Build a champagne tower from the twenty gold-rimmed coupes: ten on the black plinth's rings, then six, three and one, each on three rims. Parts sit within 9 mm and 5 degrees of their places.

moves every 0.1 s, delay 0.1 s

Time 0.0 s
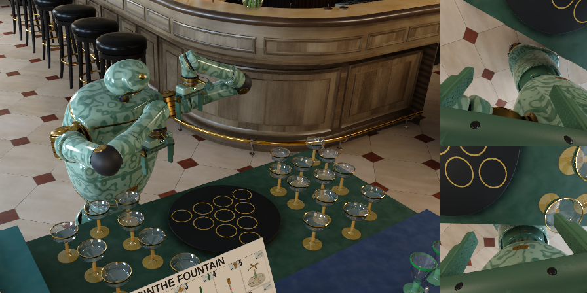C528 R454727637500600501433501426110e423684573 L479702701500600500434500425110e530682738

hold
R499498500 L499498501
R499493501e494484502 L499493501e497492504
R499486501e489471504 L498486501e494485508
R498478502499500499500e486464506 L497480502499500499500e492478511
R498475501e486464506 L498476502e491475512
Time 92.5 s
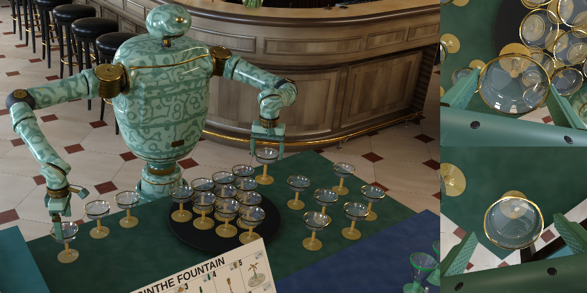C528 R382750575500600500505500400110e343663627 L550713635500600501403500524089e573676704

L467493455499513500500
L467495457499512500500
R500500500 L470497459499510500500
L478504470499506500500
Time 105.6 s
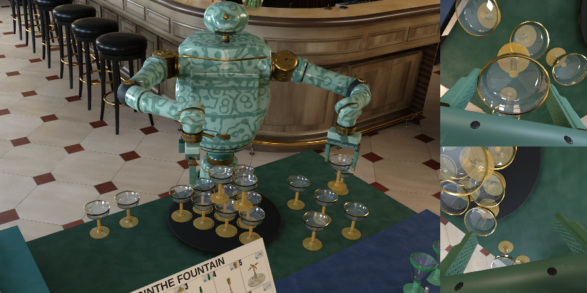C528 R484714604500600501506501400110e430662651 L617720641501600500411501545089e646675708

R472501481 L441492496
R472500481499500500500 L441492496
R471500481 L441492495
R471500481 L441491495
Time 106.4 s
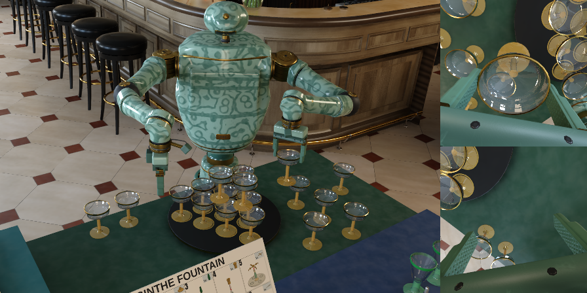C528 R460715588500600501506501400110e426664652 L568714638501600500411501546089e628678678

R477510484 L442492496e459493466
R482516488 L442492497499500501500e457493469
R490513493499500500500 L444494497e457495474
L449496496e458496479
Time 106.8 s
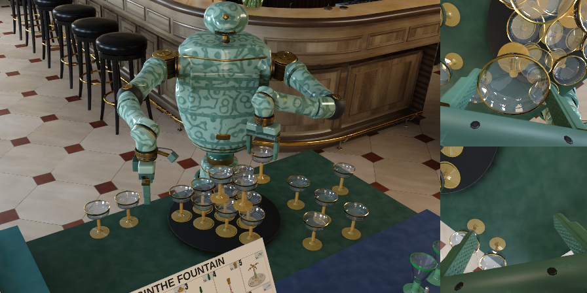C528 R451720582500600501506501400110e429666651 L544711637501600500411501546089e611675664

L463504498e468504487
L477511499
L491510500
L498504500
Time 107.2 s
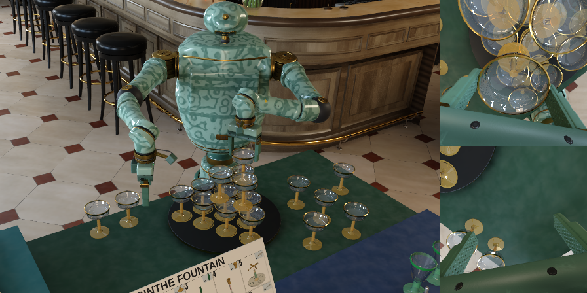C528 R450720582500600500506500400110e429667651 L530714636501600500411500546089e597675658

L500500501
hold
L500499500
L499499498504500500500
R500499501 L497501497507500500500
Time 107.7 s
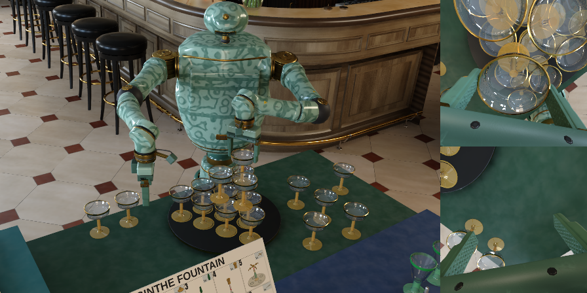C528 R451720582500600500505500400110e429667651 L530715636500600500411500546089e596676658

L497508498506500500500
L499516500
L500519501
L500518501
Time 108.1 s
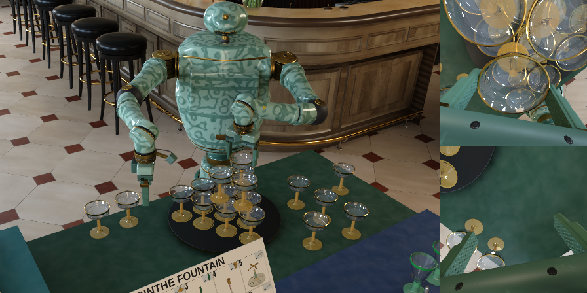C528 R450720582500600500505500400110e429667651 L529718635500600508411497546089e594678657

L500513501
L500508501500500500521
hold
hold
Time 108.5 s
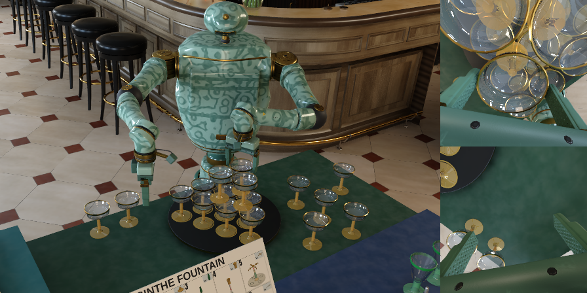C528 R450720582500600500505500400110e429666651 L529724635500600507411497545109e594683658

hold
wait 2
L500492500e499497499
L501483501e501490498
L507475504499497500500e508481498
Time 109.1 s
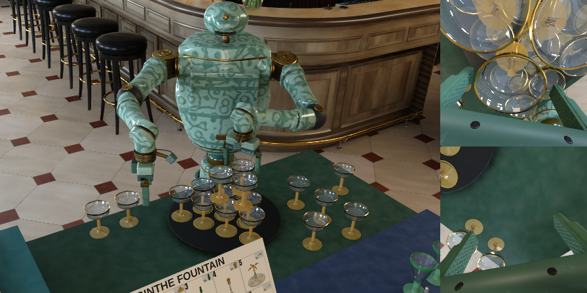C528 R451720582500600500505500400110e429666651 L529723635500600508411497545110e594682658

L515472507499493499500e517476500
L526480512499490499500
L536492516500487500500
L541500518500485500500
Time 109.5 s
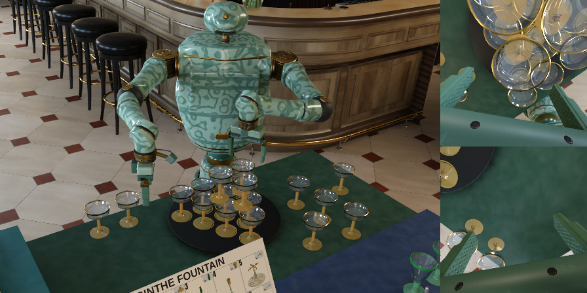C528 R450720582500600500506500400110e429666651 L535714637500600506407498538110e600674659

L542502519500484499500e541499523
L541503519499483499500
L541504519499482499500
L542505519499482499500
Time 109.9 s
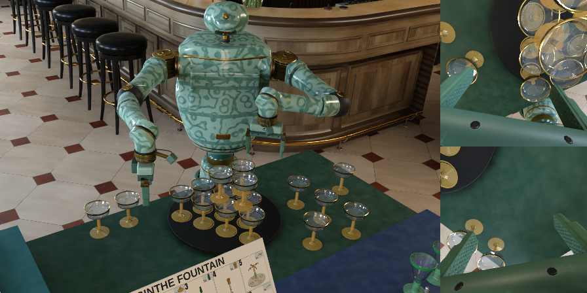C528 R451720582500600500505500400110e429666651 L552714644499600505401499516110e618673668

L542506519500482499500
L541510519500481499500
L539513518499481499500e530504540
L537519517499482499500
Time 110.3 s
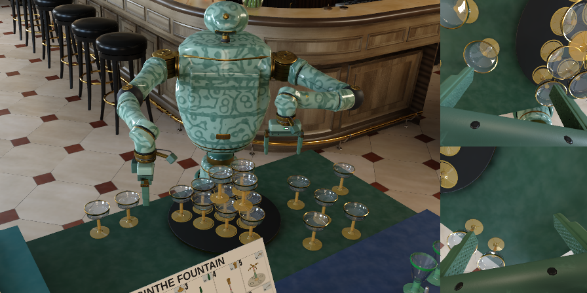C528 R451720582500600500506500400110e429666651 L569717652499600503401500489110e633672682

L534524516499483499500
L528530514499483499500
L522535511499484500500
L515539508499486500500
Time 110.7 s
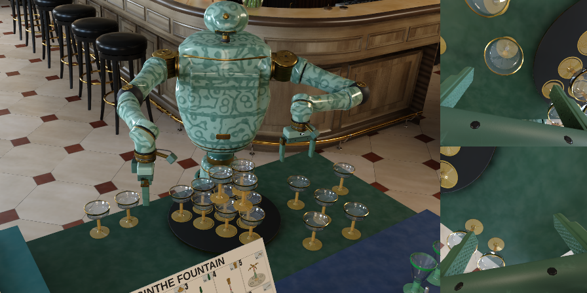C528 R451720582500600500506500400110e429666651 L583727658500600501407500464110e642674698

L510541505499487499500
L504538503500490499500
L501532501500494500500
L500519500
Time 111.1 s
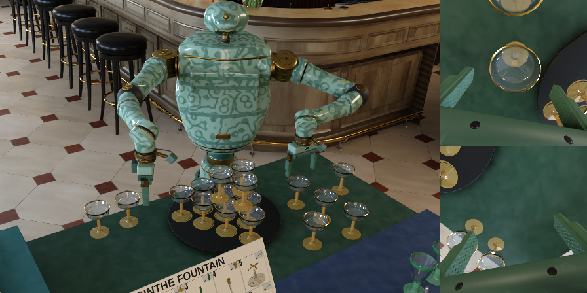C528 R451720582500600500505500400110e429666651 L588744659500600501415501447110e644679704

hold
hold
hold
L499505500
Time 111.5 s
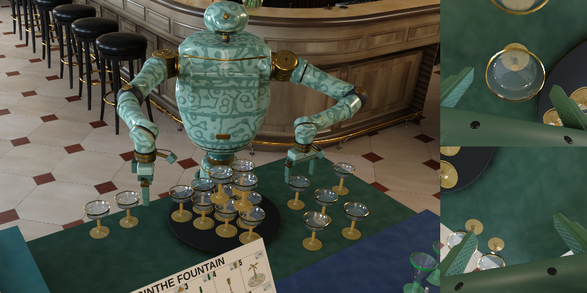C528 R451720582500600500505500400110e429666651 L588749659500600501416500446110e643681704

L499511499
L499514500
L499514500
L500511501
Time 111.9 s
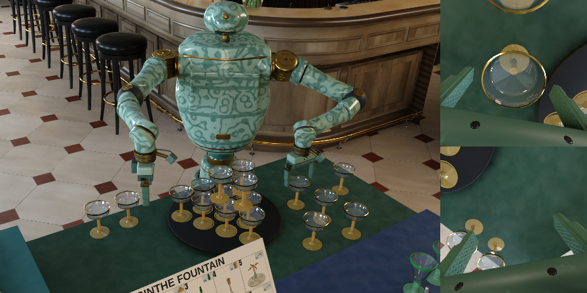C528 R451720582500600500505500400110e429666651 L588754659500600501416500446110e642683704

L500508501
hold
hold
hold
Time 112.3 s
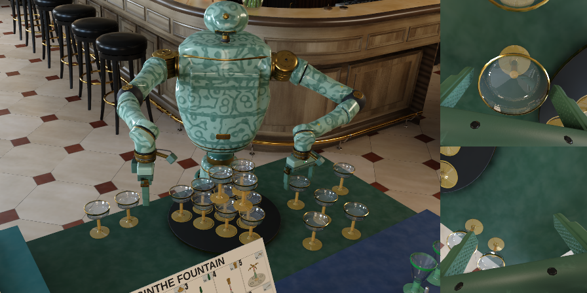C528 R451720582500600500505500400110e429666651 L588757659500600500416500446110e642685704

L500499500499500500474
hold
hold
hold
hold
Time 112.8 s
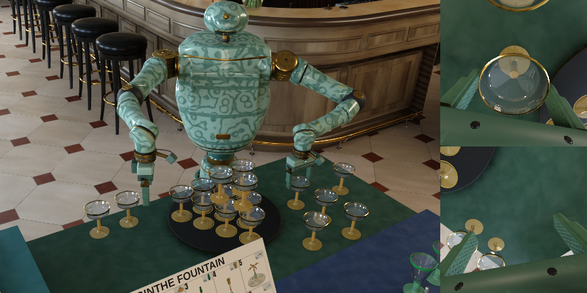C528 R451720582500600500505500400110e429666651 L588756659500600500416500446088e642685704

hold
L500492500
L500483500
L499471500
L498461501
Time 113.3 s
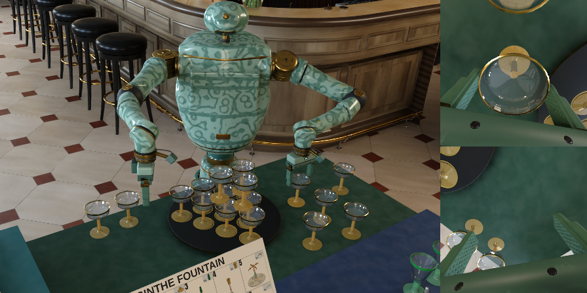C528 R451720582500600500506500400110e429666651 L588752659500600500416500446088e642684704

L494452502
L490448503
L484447503
L477449504
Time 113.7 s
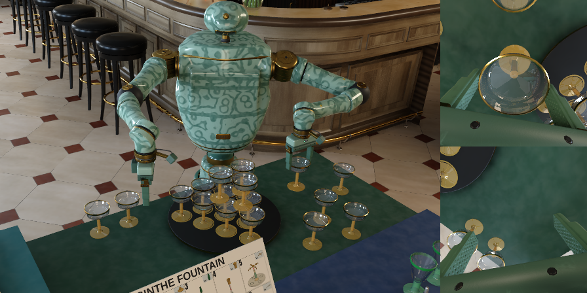C528 R451720582500600500505500400110e429666651 L585732660500600499416500446088e644676703

L468454506500500499500
L461460507
L455467505
L451471504
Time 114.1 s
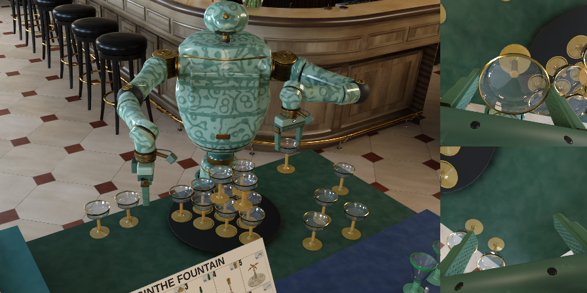C528 R451720582500600500505500400110e429666651 L571714663501600500416500446088e639670690

L449473501e462471452
L449474499e459459458
L449474496e455452465
L449474493e454449473
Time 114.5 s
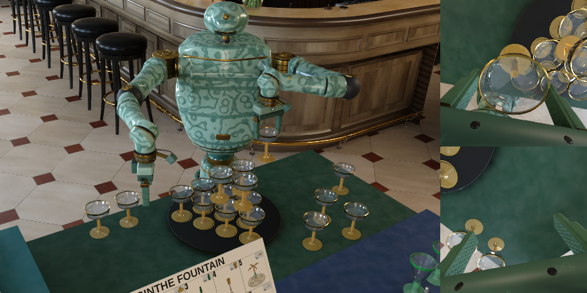C528 R451720582500600500505500400110e429666651 L550703663501600500416501446088e624657671

L450474490e453449481
L451474486e452452488
L452473483499500500500e453462491
L453476480e453475492
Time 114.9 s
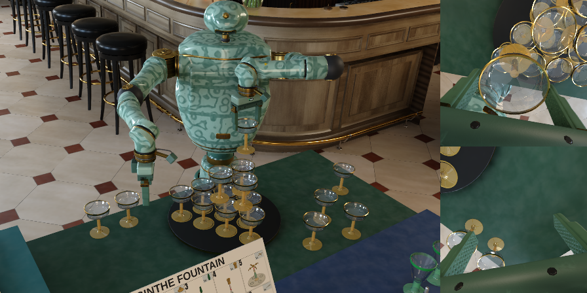C528 R451720582500600500506500400110e429666652 L530693659501600501416501446088e604636662

L452485476e453490490
L454498476
L465520480499500501500
L477539486
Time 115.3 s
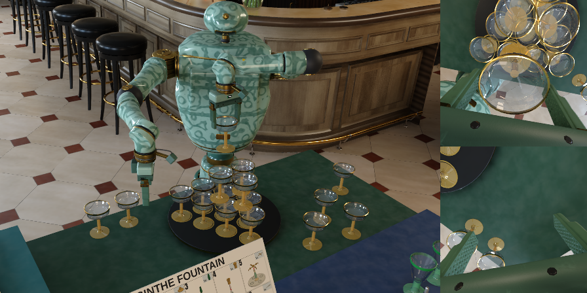C528 R450720582500600500505500400110e429666651 L511689650501600501416501446088e584631658

L488550492
L495550497e495538490
L499541500e500533493
L500531501e501523496
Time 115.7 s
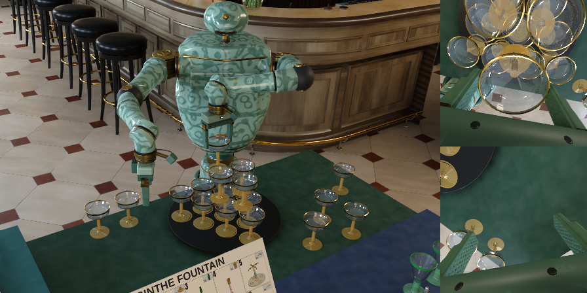C528 R451720582500600500505500400110e429666651 L506709646501600500416501446088e577644654

L500516501
hold
hold
hold
L502508498502500502500
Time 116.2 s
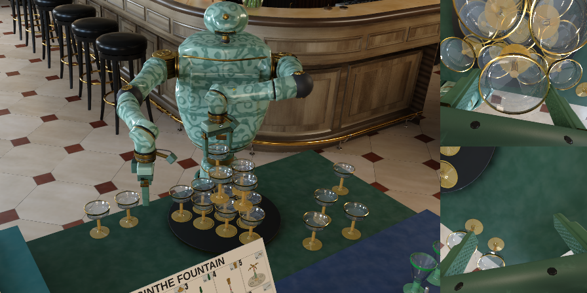C528 R450720582500600500505500400110e429666651 L506715646500600500416500445088e577650653

L503516497505500503500
L503520498
L501517500
L500512501
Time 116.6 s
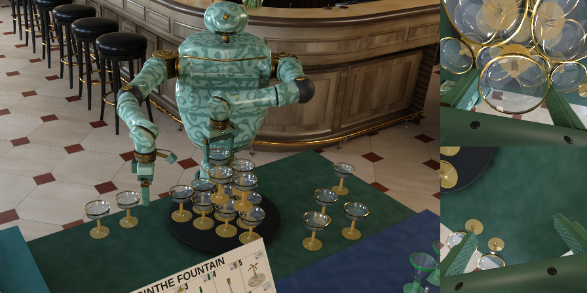C528 R451720582500600500506500400110e429667651 L507720645498600505416501445088e579655652

L499508501500500501522
hold
L500500500500500500500
hold
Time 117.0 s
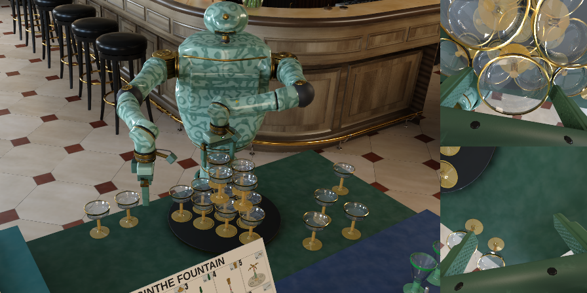C528 R451720582500600500505500400110e429666651 L507724645497600505416500445110e579658652

L500500501
hold
hold
hold
L500492501
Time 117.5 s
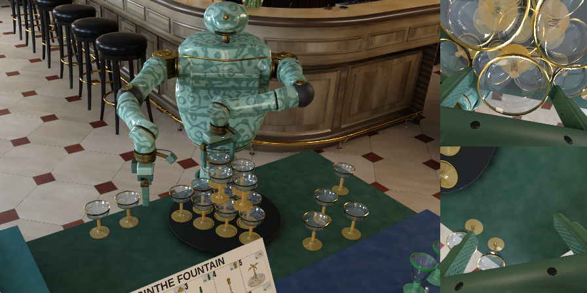C528 R451720582500600500505500400110e429667651 L507724645498600505416500446110e579658652

L501483501
L507474500500501500500
L516471499500503500500
L533479497500506500500
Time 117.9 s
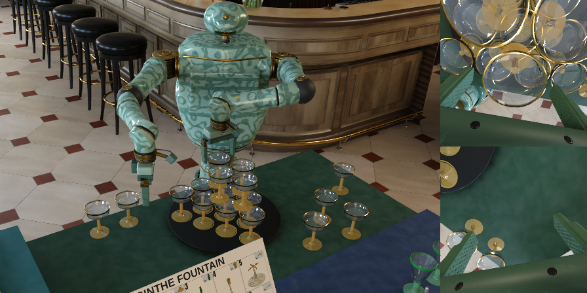C528 R450720582500600500506500400110e429667651 L508718645497600505416500446110e580654653

L547491496500508500500e543501509
L554499496500508500500
L555502496500509499500
L555503496500510499500
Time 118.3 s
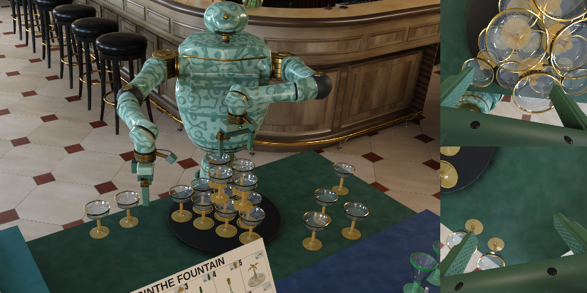C528 R451720582500600500506500400110e429666651 L525713643497600504411499455110e597652656

L555503496500511499500
L555503496500511499500
L555503496500511499500e540512527
L555503496500512499500
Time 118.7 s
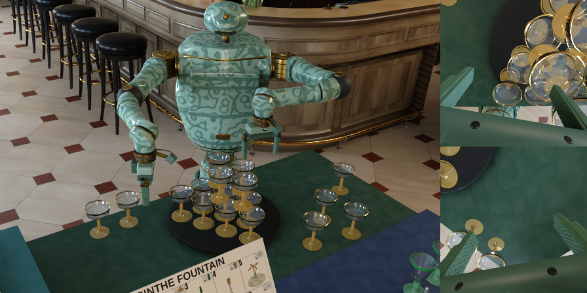C528 R451720582500600500505500400110e429666651 L548714641498600503405499469110e616655665

L555503496500512499500
L555503497500512499500
L554504497500511499500
L554506496500511500500
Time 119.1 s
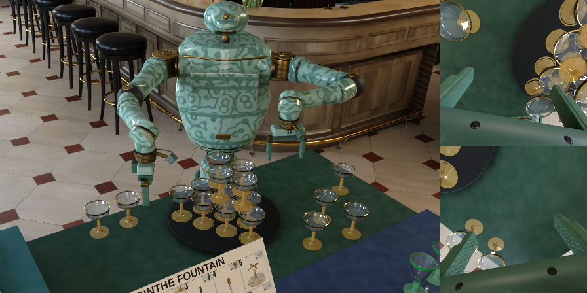C528 R451720582500600500506500400110e429666651 L571715639499600502401499485110e631659678

L554509496500511500500
L552515497500511499500
L548521497500511499500
L543529497500510500500
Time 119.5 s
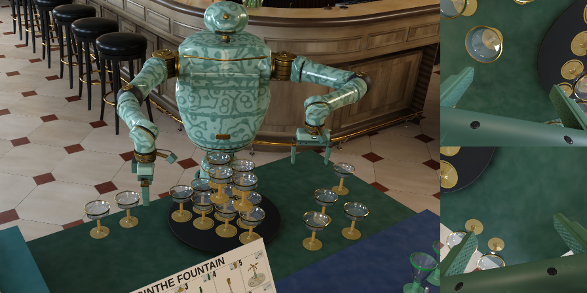C528 R451720582500600500505500400110e429666651 L593719637499600502400499501110e640662691

L536536498499509500500
L526544499499508500500
L515548500499508499500
L506544500499506499500
